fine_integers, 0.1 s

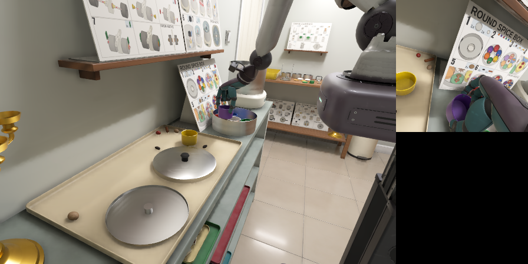R 470 -232 127, 6 11 -99, 89 -45 0, 35, tips 15 12 124, 15 80 125, 6 44 64, -10 41 57, -22 41 51. Base. Camera 199 620 400, 38 -84 -40, -90 -43 4
46969,-23223,12718,-26197,-16090,-1667,3515,1506,1194,12420,1491,8041,12537,639,4377,6392,-1028,4145,5689,-2153,4081,5122,0,0,0

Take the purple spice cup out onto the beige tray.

44537,-17499,10547,-25317,-17201,-1681,2038,1591,2753,12225,1621,6501,12327,638,4427,6305,-1010,4243,5607,-2139,4165,5041,-5,-11,0
